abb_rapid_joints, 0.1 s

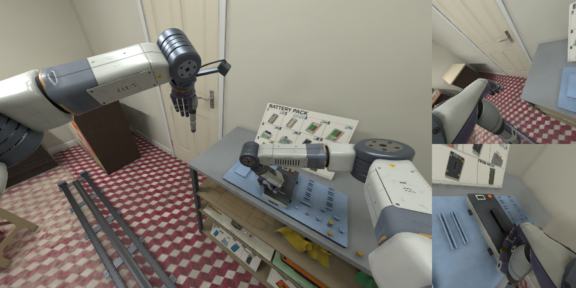R joints 87 50 -104 105 75 -111 165, 471 -333 39, -1 0 -100, -34 -94 0, 2, tips 17 34 106, 18 58 108, 7 45 63, -10 43 56, -22 41 51. L joints 112 11 -84 82 -105 91 -110, 588 -40 341, 0 0 -100, -100 0 0, 96, tips 15 12 123, 21 -106 124, 4 -106 125, -13 -107 122, -28 -104 102. Torso joints 684. Base. Camera 135 -20 562, 79 -18 -58, -23 -97 0
T_ROB_R: MoveAbsJ [86.9,50.0,-103.5,104.6,74.9,-111.2,164.9], vmax, fine, tool0;
T_ROB_R: g_MoveTo 2.5;
T_ROB_R: Set_thumb [17.4,33.7,106.4];
T_ROB_R: Set_index [18.3,57.7,108.2];
T_ROB_R: Set_middle [6.8,44.6,62.9];
T_ROB_R: Set_ring [-9.9,42.9,55.9];
T_ROB_R: Set_little [-21.6,41.4,50.7];
T_ROB_L: MoveAbsJ [111.6,10.9,-84.0,82.1,-105.4,90.9,-109.8], vmax, fine, tool0;
T_ROB_L: g_MoveTo 96.0;
T_ROB_L: Set_thumb [15.0,12.0,123.1];
T_ROB_L: Set_index [21.1,-105.7,124.2];
T_ROB_L: Set_middle [4.0,-106.2,125.3];
T_ROB_L: Set_ring [-12.6,-106.9,121.5];
T_ROB_L: Set_little [-28.2,-104.4,102.2];
Set_torso [684.1];
Set_base [0.0,0.0,0.0];

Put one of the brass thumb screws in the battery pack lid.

T_ROB_R: MoveAbsJ [91.1,50.0,-107.7,106.2,75.2,-109.2,162.5], vmax, fine, tool0;
T_ROB_R: g_MoveTo 4.0;
T_ROB_R: Set_thumb [17.4,31.6,106.4];
T_ROB_R: Set_index [18.3,59.2,108.2];
T_ROB_R: Set_middle [6.8,44.7,62.8];
T_ROB_R: Set_ring [-10.0,42.4,56.2];
T_ROB_R: Set_little [-21.0,40.8,51.3];
T_ROB_L: MoveAbsJ [111.7,10.9,-83.8,81.9,-105.3,91.0,-110.0], vmax, fine, tool0;
Set_torso [682.0];
